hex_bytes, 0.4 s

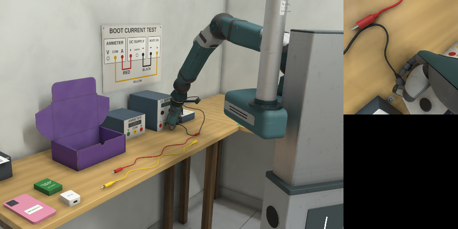R 36 526 1603, 12 64 76, -50 70 -51, 1, tips 18 33 107, 19 54 109, 6 44 65. Base. Camera 544, 1 28 96, 100 -3 0

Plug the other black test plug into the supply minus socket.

76C8068428097EB7FEFED8008008008008008008008008007FC8007FC
